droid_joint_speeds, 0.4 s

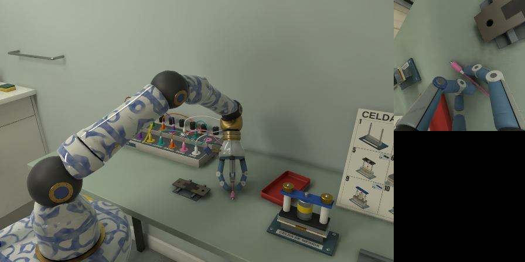R joints 23 59 18 67 -35 85 -25, 519 -197 27, -46 -27 -85, 75 39 -53, 24, tips 0 22 120, 17 9 147, -17 9 146. Torso joints 536. Base. Camera -259 -603 626, 75 52 -41, 55 -83 -5

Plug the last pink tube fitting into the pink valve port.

[0.00, 0.05, -0.01, 0.00, -0.01, -0.04, 0.01, 0.83, 0.000, 0.000, 0.000, 0.000, 0.000, 0.000, 0.000, 0.001, 0.002, 0.000, 0.000, 0.000, 0.000]
